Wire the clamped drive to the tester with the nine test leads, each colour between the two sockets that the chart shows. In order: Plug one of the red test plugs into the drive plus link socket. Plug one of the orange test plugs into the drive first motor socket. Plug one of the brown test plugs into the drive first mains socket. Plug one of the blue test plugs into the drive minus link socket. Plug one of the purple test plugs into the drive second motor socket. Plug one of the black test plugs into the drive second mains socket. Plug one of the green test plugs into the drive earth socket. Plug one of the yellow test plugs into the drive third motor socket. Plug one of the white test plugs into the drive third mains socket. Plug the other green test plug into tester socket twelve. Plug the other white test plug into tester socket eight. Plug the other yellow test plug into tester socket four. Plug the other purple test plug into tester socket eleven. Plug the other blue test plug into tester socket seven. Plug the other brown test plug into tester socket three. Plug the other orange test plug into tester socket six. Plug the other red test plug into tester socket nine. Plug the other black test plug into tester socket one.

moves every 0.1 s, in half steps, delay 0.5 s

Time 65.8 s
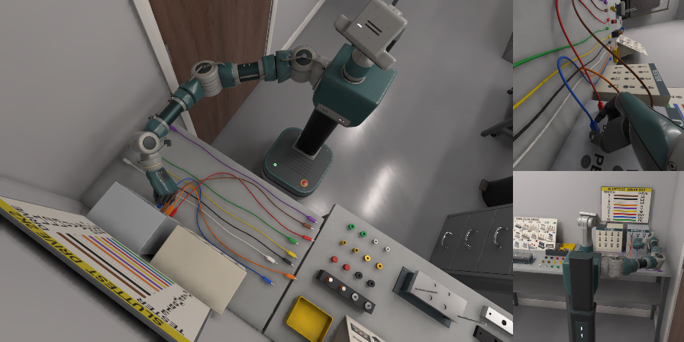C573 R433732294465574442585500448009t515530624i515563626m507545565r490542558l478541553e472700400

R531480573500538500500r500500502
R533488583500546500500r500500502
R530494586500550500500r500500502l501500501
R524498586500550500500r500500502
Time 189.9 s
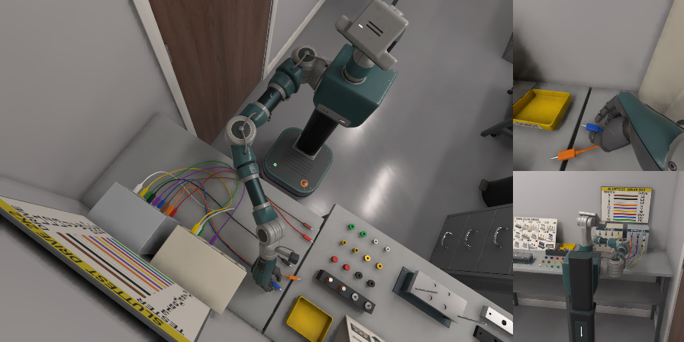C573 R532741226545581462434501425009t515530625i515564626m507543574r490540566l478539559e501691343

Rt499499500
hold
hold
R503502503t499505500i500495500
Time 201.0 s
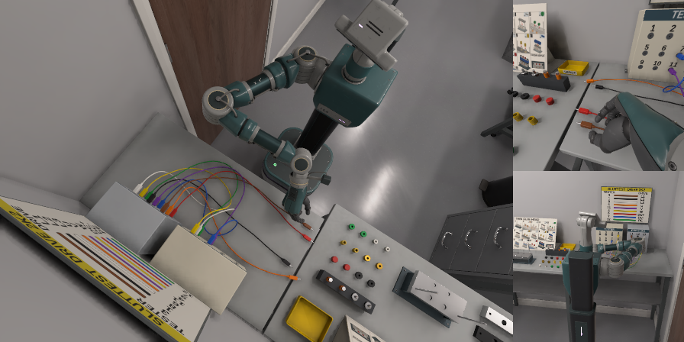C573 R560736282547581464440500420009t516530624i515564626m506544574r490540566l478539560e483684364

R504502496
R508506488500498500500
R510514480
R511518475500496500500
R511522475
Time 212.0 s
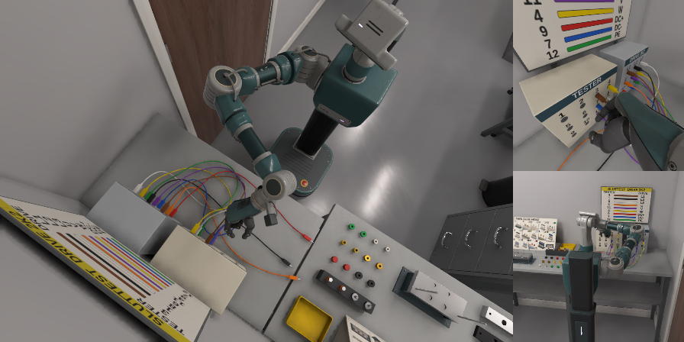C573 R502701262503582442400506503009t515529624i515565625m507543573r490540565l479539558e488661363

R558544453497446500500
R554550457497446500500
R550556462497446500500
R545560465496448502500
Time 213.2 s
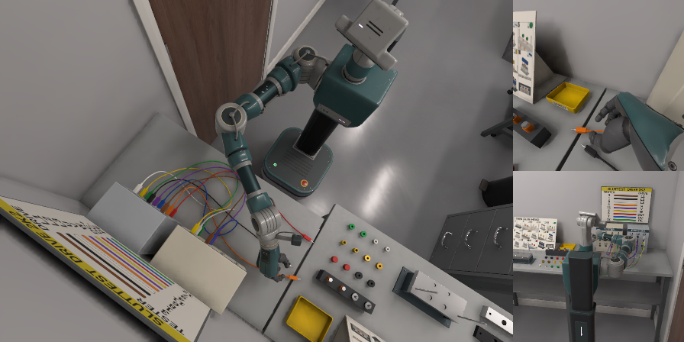C573 R539730236554581477460501408010t515529624i515565625m507544574r490540566l479539560e495686349

hold
hold
hold
R507502498
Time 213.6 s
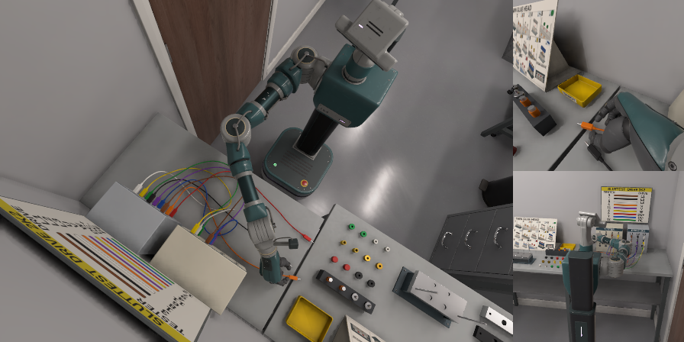C573 R542737234557581486476500403010t515529624i515565625m507544574r490540566l479539560e499694346

R511506494500496500500
R519512488500494500500
R522516485500492500500
R523520486500492500500
R518520489500494500500
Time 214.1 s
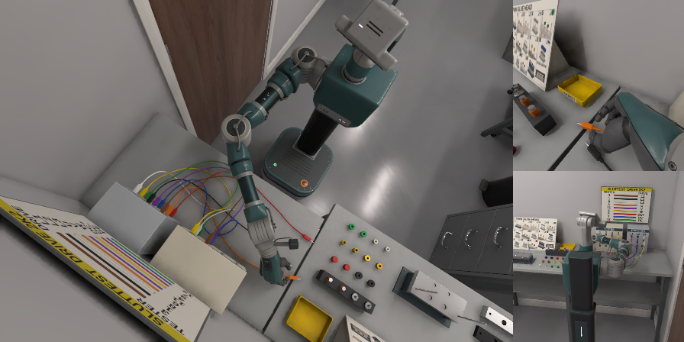C573 R542737234557581486476500403010t515529624i515565625m507544574r490540566l479539560e499694346

R510520495
R506516500
R503512500
R503506500
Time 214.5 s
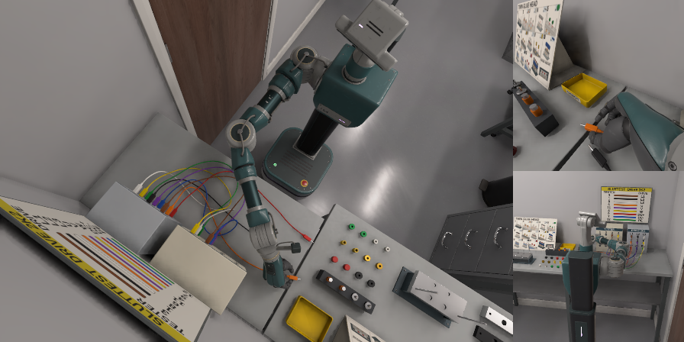C573 R545740231558581489481500402010t515529624i515565625m507544574r490540566l479539560e503697343

hold
R503500503
hold
hold
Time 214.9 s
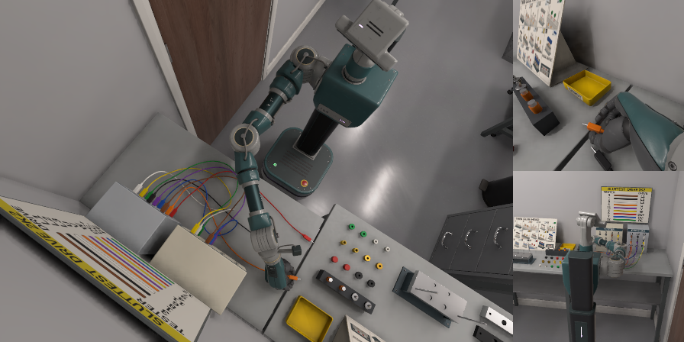C573 R547744230558581490483500402010t515529624i515565625m507544574r490540566l479539560e506700341

Rt500502500i500498500
Rt500504500i501495500
R503498500
Rt500504500i501495500
Rt500503500i500495500
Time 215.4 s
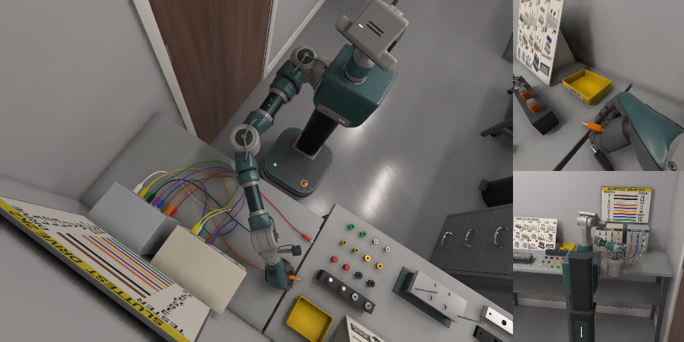C573 R547745230558581490483500402010t515529624i515565625m507544574r490540566l479539560e506700341

Rt500504500i500495500
Rt500505499i500495498r500500499
R501500501t502515494i503485493m500500497r500500497l500500498
Rt503525489i505476488l501500497
Rt503526488i505475488m500500497r500500497
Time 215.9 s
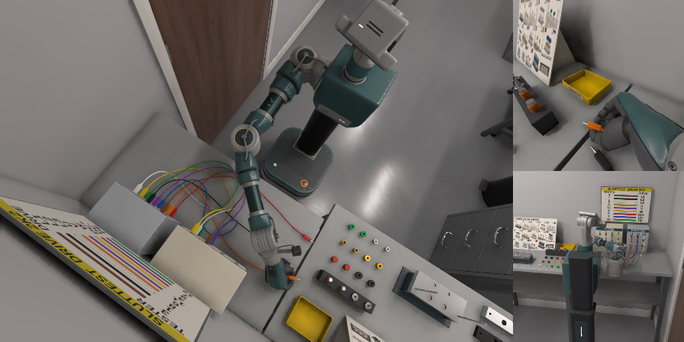C573 R547745230558581490483500402004t515533624i516560625m507544574r490540566l479539560e506700340

Rt503526489m500500497r500500497l501501497
Ri505475488m500500497r500500497
Rm500500497r500500497l500500498
Rm500500497r500500497l500500498
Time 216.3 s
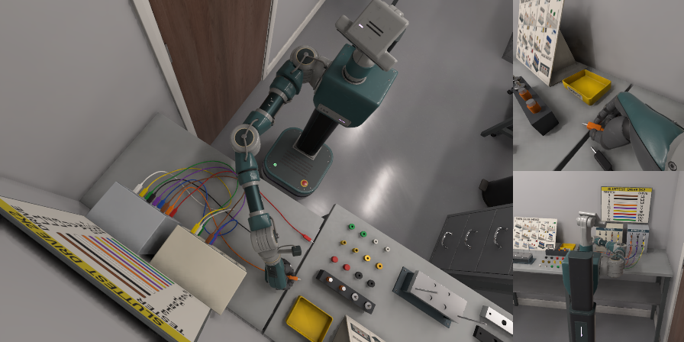C573 R547745230558581490483500402001t515535624i516557625m507544573r490540565l479539559e506700340

hold
Rm500500497r500501498l500501498
hold
Rm500500497r500501498l500501498
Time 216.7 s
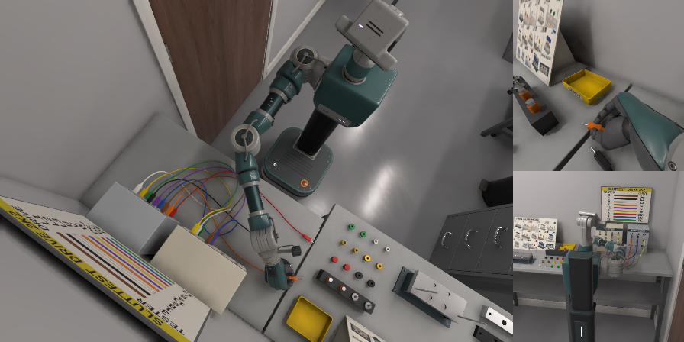C573 R547745230558581490483500402000t515536624i516557625m507544569r490540561l479540555e506700340

R503498503
R503490503
R500480503500502500500m500501499r499502499
R493466510500512500500
R487454521501522501500
R479448529503534500500
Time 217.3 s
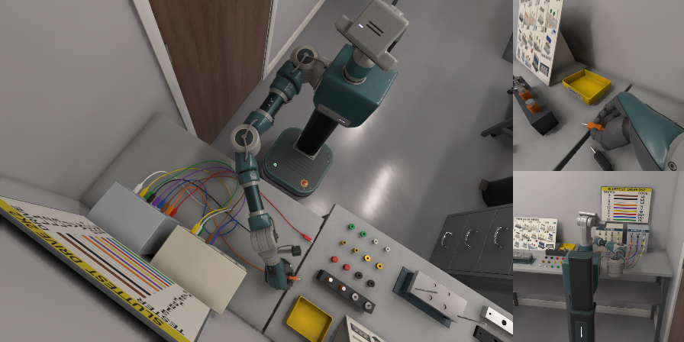C573 R547745230558581490483500402000t515536624i516557625m507544564r490541557l478541552e506700340

R472452537503544500500e461418532
R465458542503550497500
R464460543503554497500
R461464543503556497500
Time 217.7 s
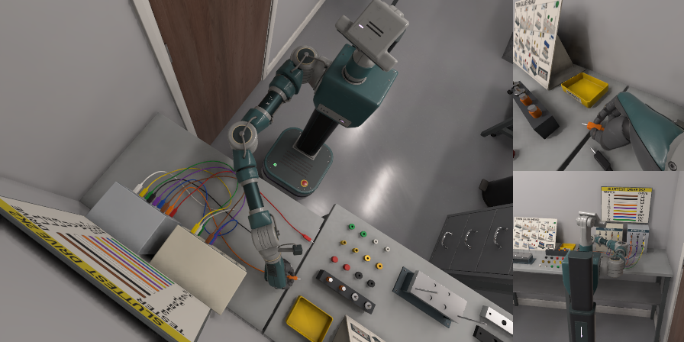C573 R546740231558581486477500403000t515536624i516557625m507545563r490543556l478541551e504697342

R460466542503556497500
R460470542504554498500
R458472543504554498500
R457474542504556498500
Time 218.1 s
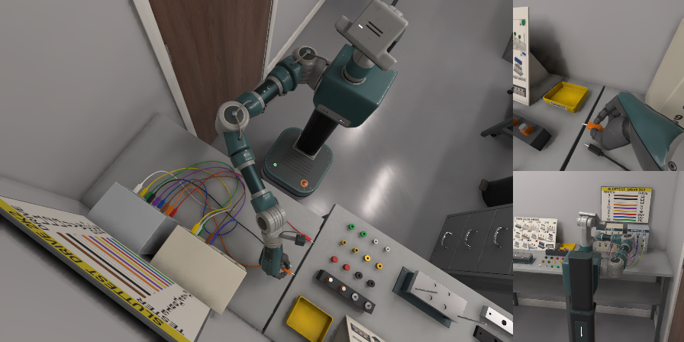C573 R538729238551581469447502416000t515536624i516557625m507545563r490543556l478541551e495681349

R456476543504556498500
R457476542504556498500
R457478542504556498500
R457480539504556498500
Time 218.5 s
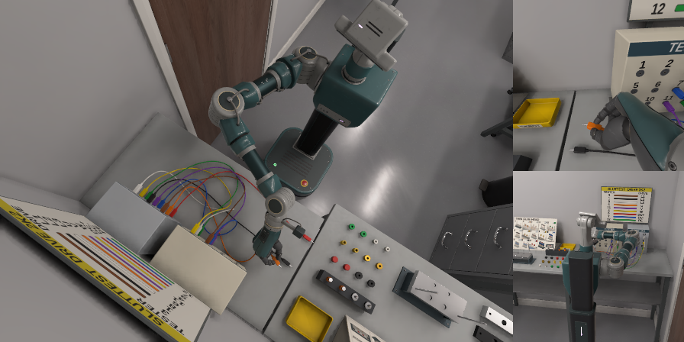C573 R528722247536580452418503444000t515536624i516557625m507545563r490543556l478541551e491673355

R455482538504556498500
R455486532504556498500
R455492524504556498500
R455500511504554498500
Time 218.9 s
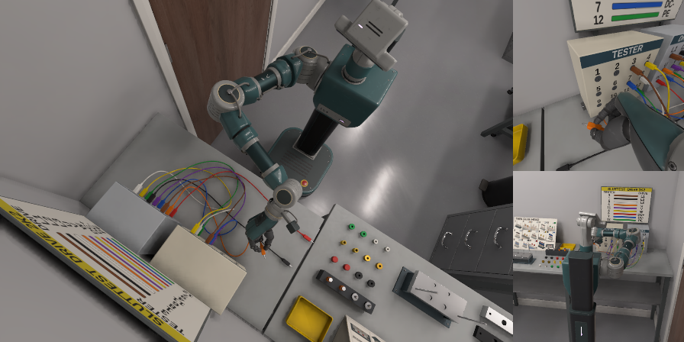C573 R517717255515581443402505481000t515536624i516557625m507545563r490543556l478541551e490668357

R455508500504552498500
R461514489503542497500
R468516482501530499500
R481512483501516499500
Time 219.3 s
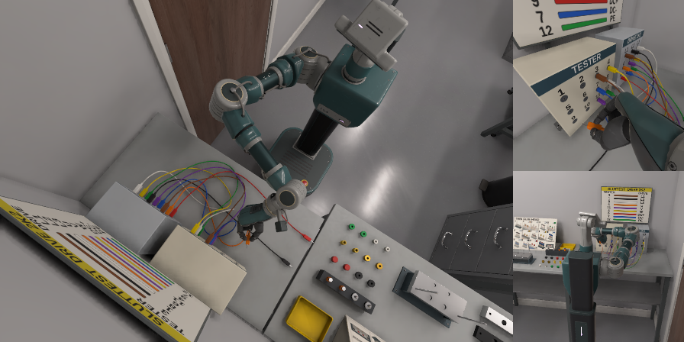C573 R506713263492581442403506522000t515536624i516557625m507545563r490543556l478541551e493665356

R491508489501506501500
R497504495
hold
hold
